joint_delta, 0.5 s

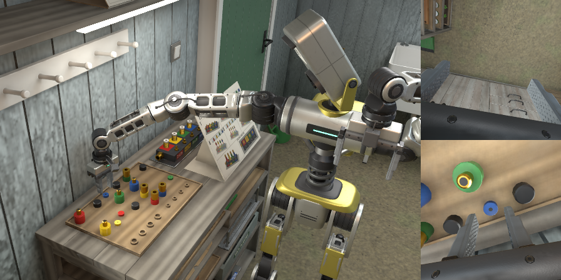R joints 73 76 -112 35 121 -65 53, 305 -711 876, 0 0 -100, 99 -16 0, 38. L joints 152 27 -121 88 -38 97 -131, 381 135 1311, 0 0 -100, 0 100 0, 110. Torso joints 477. Base. Camera 1304 151 1857, -79 -35 -51, -44 90 6

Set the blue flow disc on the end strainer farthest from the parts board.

R409444521413574517458500 B500500500
